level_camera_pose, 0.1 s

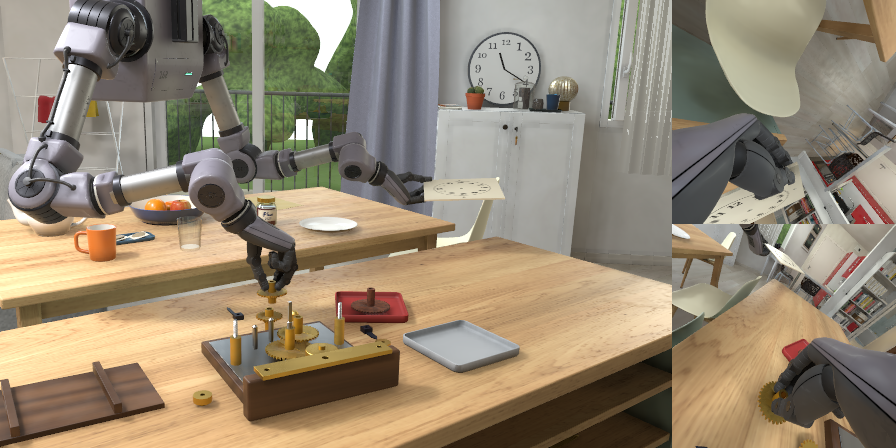R -109 393 1173, 3 100 5, 89 -5 45, 6, tips 15 35 125, 21 56 126, 5 56 125, -12 41 57, -27 39 52. L 252 303 1764, 94 -22 25, -22 -97 -6, 0, tips 15 -40 124, 21 -52 125, 5 -53 125, -11 -54 121, -29 -53 108. Base. Camera 1301, 1 23 97, 100 -2 0
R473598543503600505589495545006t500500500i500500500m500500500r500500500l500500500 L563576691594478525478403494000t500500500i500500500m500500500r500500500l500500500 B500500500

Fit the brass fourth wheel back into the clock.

R473594536504600505597495522000t503513496i499492498m500495498r500501499l500501499 L563576691594477525478403494000t511451464i497529483m500514493r500507497l498502500
